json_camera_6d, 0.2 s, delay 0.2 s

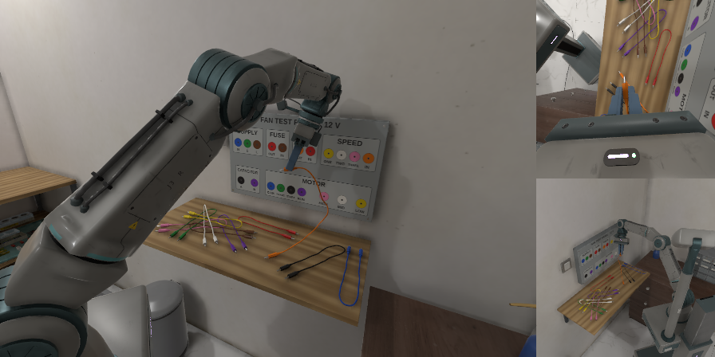R 64 -37 706, -35 88 31, 21 -25 95, 9. Base. Camera 487, 2 -94 -34
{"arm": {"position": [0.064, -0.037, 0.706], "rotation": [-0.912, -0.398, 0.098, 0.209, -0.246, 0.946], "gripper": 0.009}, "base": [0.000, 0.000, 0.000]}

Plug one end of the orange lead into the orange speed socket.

{"arm": {"position": [0.145, -0.039, 0.693], "rotation": [-0.558, -0.493, 0.668, 0.819, -0.199, 0.538], "gripper": 0.000}, "base": [0.000, 0.000, 0.000]}
